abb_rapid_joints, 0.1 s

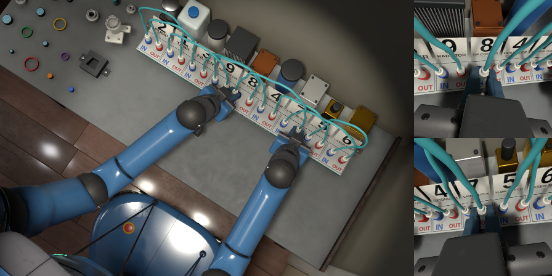R joints -1 4 98 0 -60 0, 611 -202 119, 67 2 -74, 2 -100 -1, 12. L joints -22 11 89 -3 -59 7, 615 12 119, 63 -21 -75, -27 -96 3, 14. Torso joints 731. Base. Camera 274 -115 1497, 14 9 -99, 52 -86 0
T_ROB_R: MoveAbsJ [-1.4,4.1,97.7,0.4,-59.7,0.3], vmax, fine, tool0;
T_ROB_R: g_MoveTo 11.9;
T_ROB_L: MoveAbsJ [-21.8,11.0,89.4,-2.9,-59.0,7.2], vmax, fine, tool0;
T_ROB_L: g_MoveTo 13.6;
Set_torso [730.7];
Set_base [0.0,0.0,0.0];

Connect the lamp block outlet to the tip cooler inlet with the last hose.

T_ROB_R: MoveAbsJ [-1.6,4.0,92.4,-0.1,-49.8,0.0], vmax, fine, tool0;
T_ROB_R: g_MoveTo 0.3;
T_ROB_L: MoveAbsJ [-22.3,11.3,83.8,-5.4,-50.0,7.7], vmax, fine, tool0;
T_ROB_L: g_MoveTo 0.0;
